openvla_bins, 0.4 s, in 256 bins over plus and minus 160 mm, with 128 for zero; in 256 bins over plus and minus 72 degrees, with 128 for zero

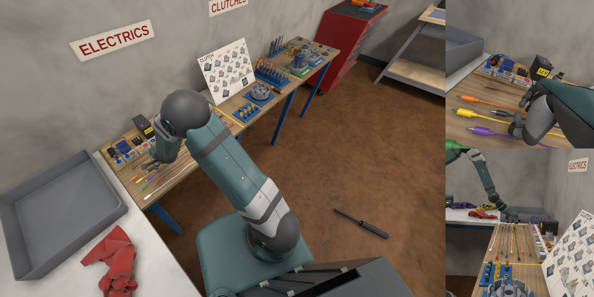R -340 76 856, -30 66 69, -47 -73 49, 7, tips 18 31 106, 18 63 108, 6 43 74. Base. Camera 1629, 0 -59 -81

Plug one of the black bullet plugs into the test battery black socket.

112 149 148 128 126 125 20 128 128 128 128 128 128 128 128 128 128 128 128
